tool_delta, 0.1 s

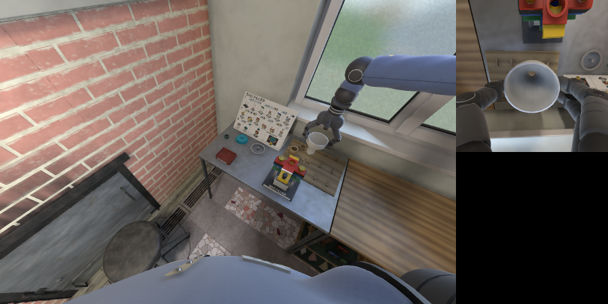R 474 602 585, 0 100 2, -76 -1 65, 91, tips 0 -59 177, 15 55 178, -15 55 178. Base. Head 2 50. Camera 1670, 0 77 64, 100 1 0

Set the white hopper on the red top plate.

R547506468500502500485t500517499i500485499m500487499 B500500500
